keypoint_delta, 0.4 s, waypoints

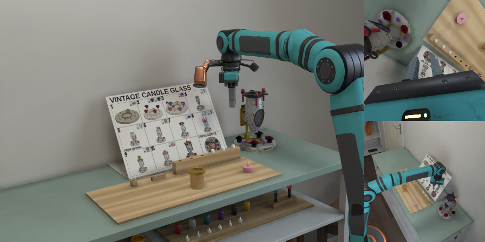R 168 416 1722, 2 100 0, -15 1 -99, 28. Camera 1424, -1 27 96, 100 4 0

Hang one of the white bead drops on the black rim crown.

R418611403498500500499500499
